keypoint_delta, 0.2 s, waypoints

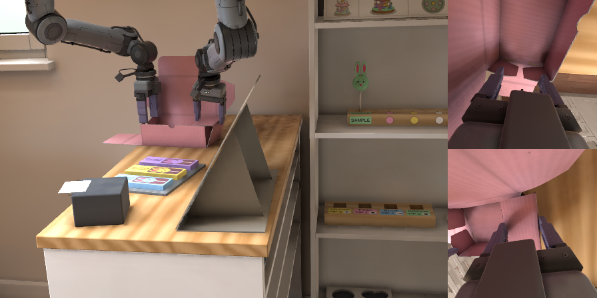R -65 452 1926, -4 94 33, 95 13 -27, 70. L -267 451 1983, 0 100 0, -29 0 -96, 77. Base. Camera 534, -1 28 96, 100 5 0

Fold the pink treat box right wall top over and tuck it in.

R506501499493495498485501505 L498508497499500496502500505 B500500500
